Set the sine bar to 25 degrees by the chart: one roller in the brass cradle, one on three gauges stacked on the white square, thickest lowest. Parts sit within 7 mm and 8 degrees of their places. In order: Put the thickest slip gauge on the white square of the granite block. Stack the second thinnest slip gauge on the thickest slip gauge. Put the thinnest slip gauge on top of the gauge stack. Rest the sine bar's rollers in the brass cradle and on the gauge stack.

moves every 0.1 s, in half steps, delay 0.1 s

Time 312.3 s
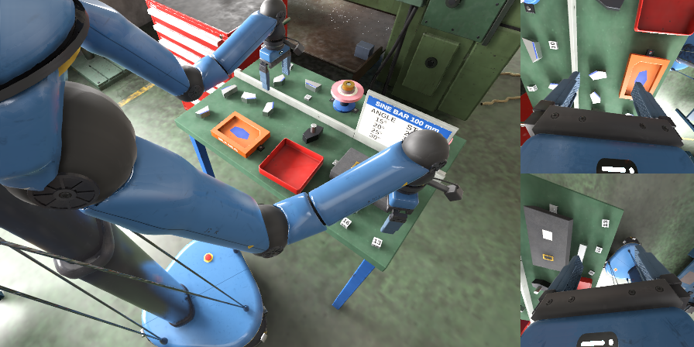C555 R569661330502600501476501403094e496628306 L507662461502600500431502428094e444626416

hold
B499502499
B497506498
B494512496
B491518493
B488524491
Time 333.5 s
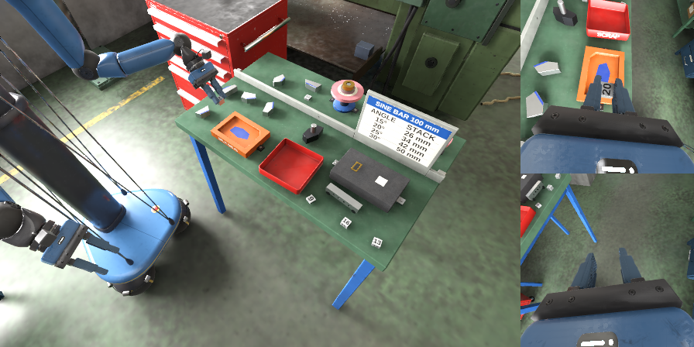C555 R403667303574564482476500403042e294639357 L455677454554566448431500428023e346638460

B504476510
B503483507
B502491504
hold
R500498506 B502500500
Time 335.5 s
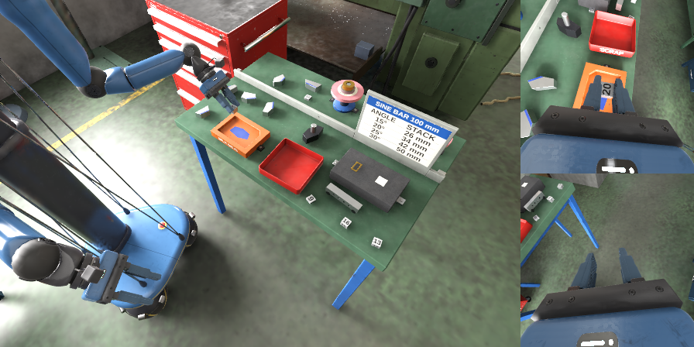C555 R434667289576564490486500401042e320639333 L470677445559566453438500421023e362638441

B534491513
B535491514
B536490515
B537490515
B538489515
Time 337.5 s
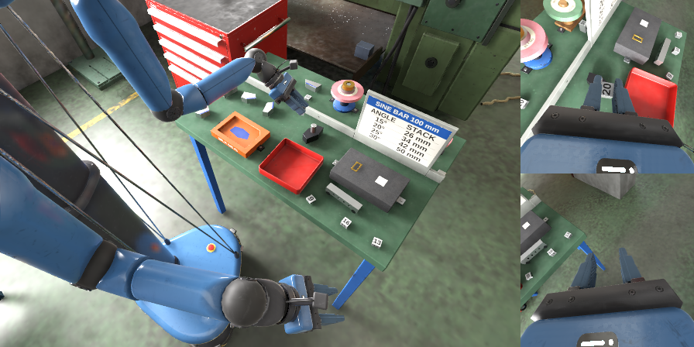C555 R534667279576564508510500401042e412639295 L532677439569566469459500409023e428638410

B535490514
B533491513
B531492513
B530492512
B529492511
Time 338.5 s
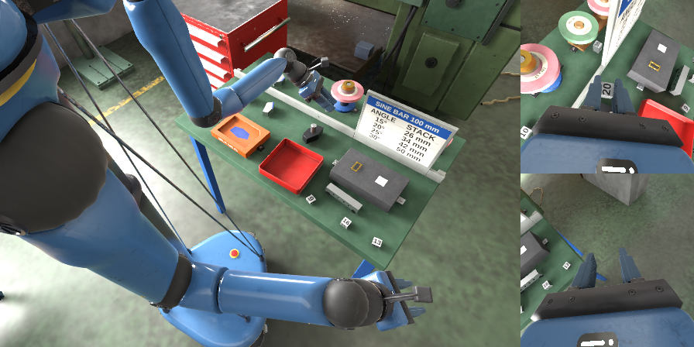C555 R573667282575564515520500402042e451639287 L557677441571566475468500405023e455638402

B516495507
B515496506
B513497505
B510497504
B507498503
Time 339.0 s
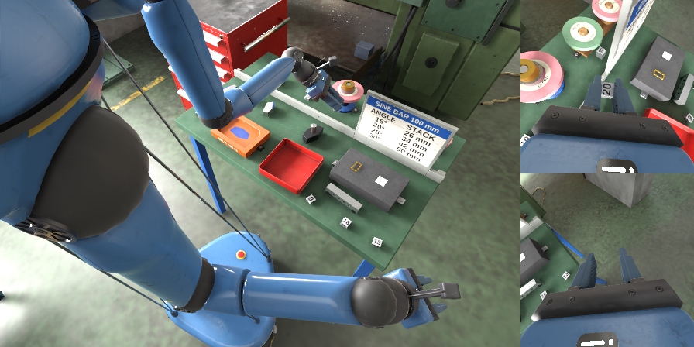C555 R583667284575564517522500402042e461639285 L563677442572566477470500405023e463638401

B505499502
B503499501
hold
hold
hold
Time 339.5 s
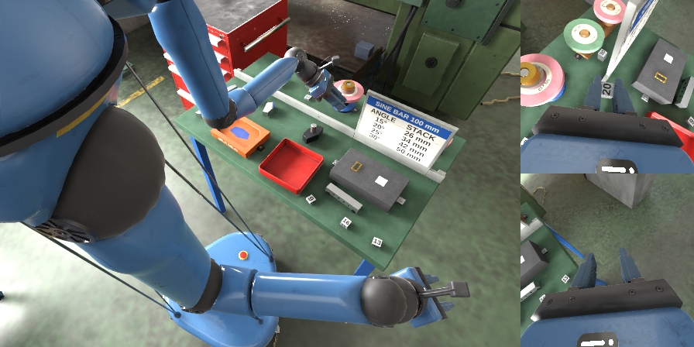C555 R586667284574564518523500403042e464639285 L565677443572566478471500404023e465638400

hold
hold
R495512520500490500500 L508504473500504500500
R488526540500480500500 L517510442500510500500
R484534550500472500500 L522514418500516500500
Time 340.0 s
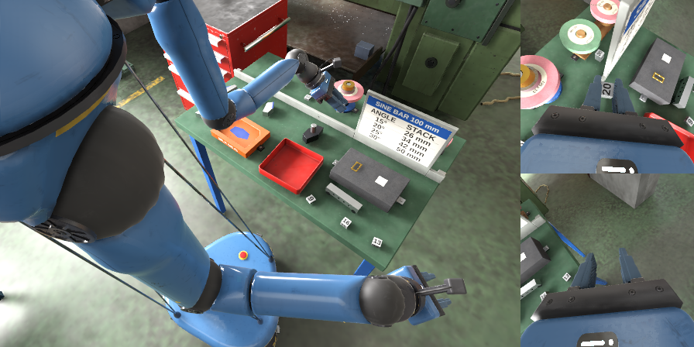C555 R585670289573564523530500405042e463639285 L567678437571566475467500405023e464638399

R483536555500468500500 L526516405500520500500
R482536556500466500500 L526520399500524500500
R482534556500464500500 L526520399499524499500
R483534555501464499500 L528518399499524499500
R483534552503464500500 L528518399500524500500
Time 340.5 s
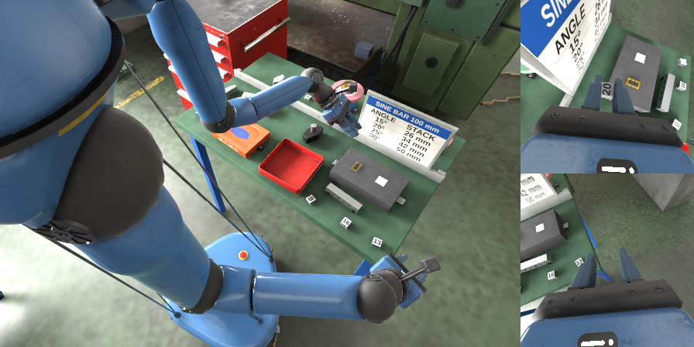C555 R581679302563564543556499417042e464639285 L573683412565566462450500413023e464638397

R482534553501464501500 L527518401500524500500
R482534553500466500500 L525516407499522499500
R480536555500466500500 L521512422499516499500
R482534553500466500500 L515510441500510500500
R481530548500472500500 L508504470500506500500
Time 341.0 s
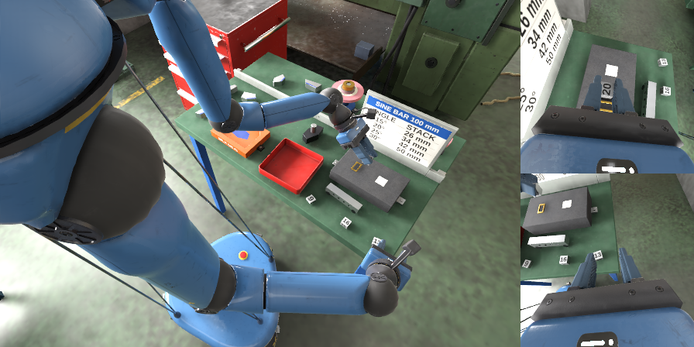C555 R576689317546564562580500440042e469639284 L580688388557566451435500424023e470638396

R485526538500480500500 L502500491
R491514522500488500500
hold
hold
hold
hold
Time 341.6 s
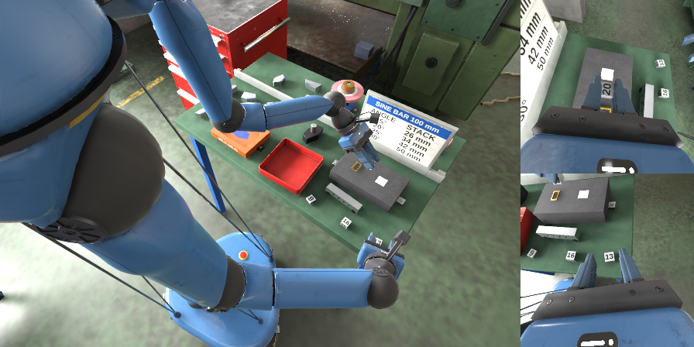C555 R573694324537564567588500452042e473638285 L581688385556566450434500425023e471638396

hold
R505520510 L513502488
R508540521 L527508473
R514550526499502501500 L535514467
R514552526 L535518467
R511542521 L528524472
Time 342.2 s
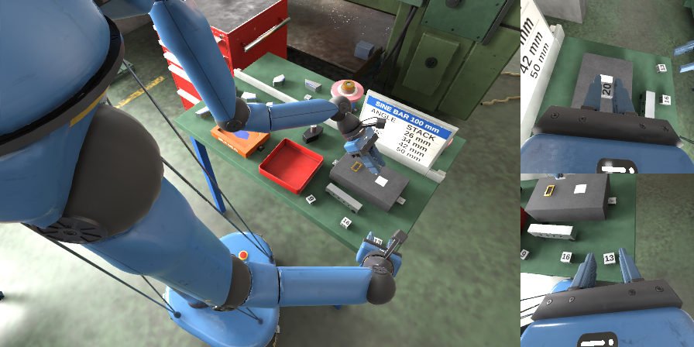C555 R575701328537565567587500451042e478638285 L586690381556566450434500425023e476637396

R508530515500500500471 L520528480
R503516508 L508524491
R500506506 L500516497
R499502501 L497508500501500499500
L500504500501500499519
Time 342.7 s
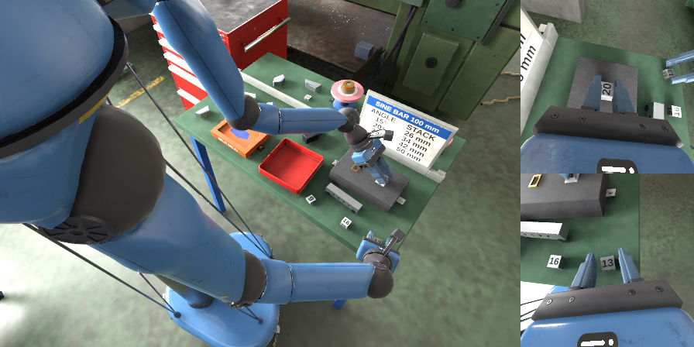C555 R577708332537565567587500451034e483636286 L590697376556566450434500425023e481635396

hold
hold
hold
hold
hold
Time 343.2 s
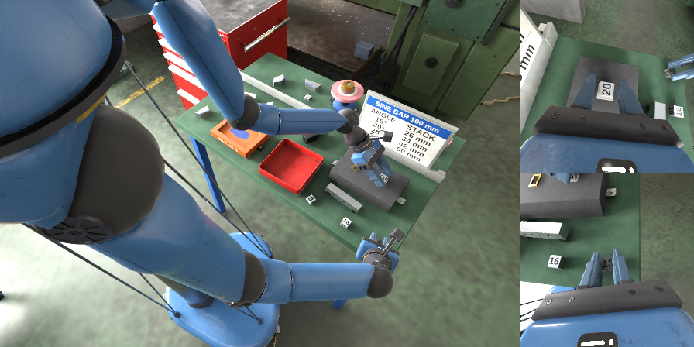C555 R577708332537565567587500451022e483636286 L591698376557566450434501425042e481635396

hold
hold
R500474500 L489476506
R502446504 L474456511500502500500
R502428518501504499500 L447454511502506504500
R505422534501510499500 L423464509503508505500
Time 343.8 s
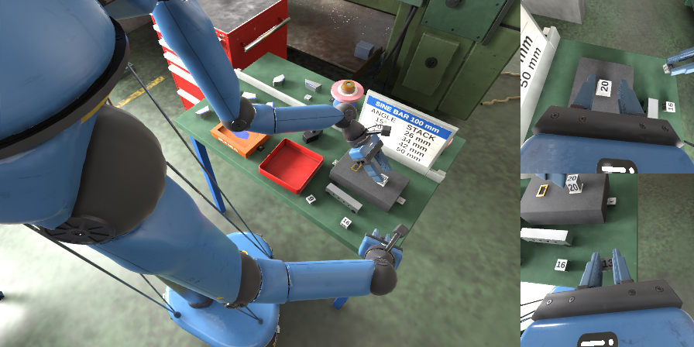C555 R578701333538565566587500451022e481637286 L587692378556566450433500426042e478636395

R507430552500514500500 L407482502506512505500
R512446564500514500500 L399498496509516508500
R512466562501512499500 L401510494510518509500
R511480550503508500500 L402516493509518511500
R507490528501504501500 L402518490509518508500
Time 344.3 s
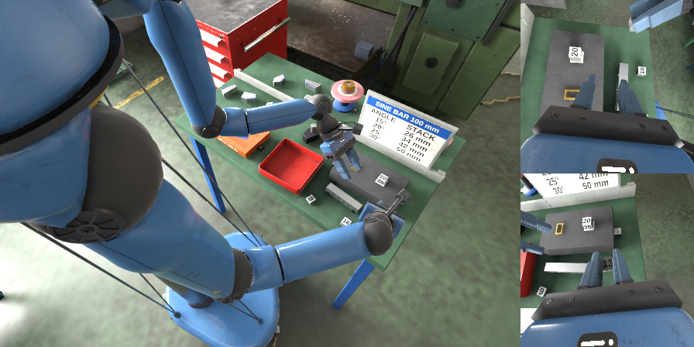C555 R580686347545564562581500441022e477638289 L560689377544574448424501435042e458639393

L400516491509518508500
R497498500 L402516493509516508500
L408514492509514508500
L423512493507512507500
L445510496504508504500
